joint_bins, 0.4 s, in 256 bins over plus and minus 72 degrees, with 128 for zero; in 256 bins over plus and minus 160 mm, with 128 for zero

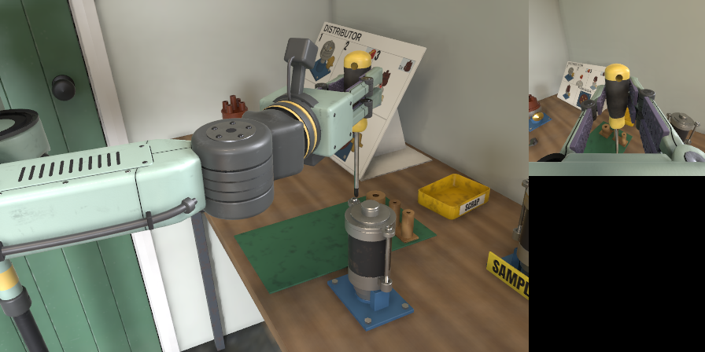R joints 109 112 -84 110 -156 -38 87, 701 -190 318, 77 64 -1, 64 -77 0, 32. Torso joints 586. Base. Camera 457 -702 497, 20 86 -47, 96 -27 -9

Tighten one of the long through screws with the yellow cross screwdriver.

129 128 127 130 131 129 124 0 129 128 128 128
